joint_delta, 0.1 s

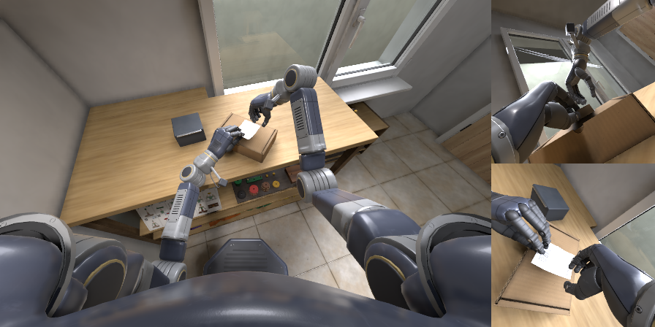R joints -3 50 -8 74 29 -93 -31, 590 -55 910, -2 -2 -100, 64 77 -3, 26, tips 15 26 124, 21 68 125, 4 68 125, -13 68 122, -27 70 109. L joints -7 1 2 90 112 -36 -108, 535 21 891, 70 -59 -41, -31 26 -91, 0, tips 15 -39 124, 21 -52 125, 4 -52 125, -12 -48 121, -27 -49 110. Torso joints 531. Base. Head 0 58. Camera 102 0 1377, 53 0 -85, 0 -100 0

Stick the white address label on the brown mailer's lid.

R460530482405477559514499t500500500i500500500m500500500l500500500 Lt500498499i500502499m500501499r500499501l500500500 E499500
